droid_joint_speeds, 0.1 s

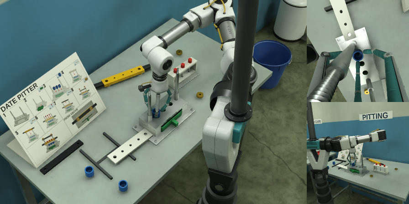R joints 108 67 -110 131 -92 77 -47, 366 -205 88, 5 5 -100, 35 -93 -3, 40, tips 0 -26 199, 23 13 199, -23 13 199. Torso joints 297. Base. Camera -115 945 1503, 27 -62 -74, -92 -39 0

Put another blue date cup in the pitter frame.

[0.09, 0.03, 0.06, 0.02, 0.12, 0.10, -0.03, 0.76, 0.000, -0.020, 0.000, 0.015, 0.009, 0.000, -0.022, 0.015, 0.001, 0.000, 0.000, 0.000, 0.00]
